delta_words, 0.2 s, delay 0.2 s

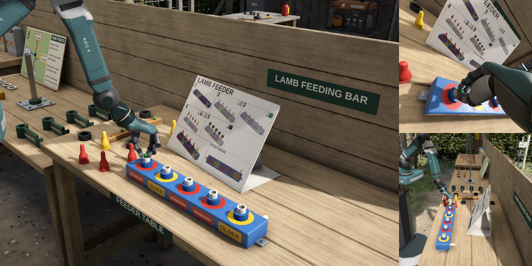R -169 601 1170, 0 100 0, 95 0 33, 8, tips 15 33 124, 24 56 126, 7 57 125. Base. Camera 698, 0 41 91, 100 -1 0

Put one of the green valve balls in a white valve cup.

R right 0 tipaway 0 close 1t500499500i500499500m500499500 B500500500
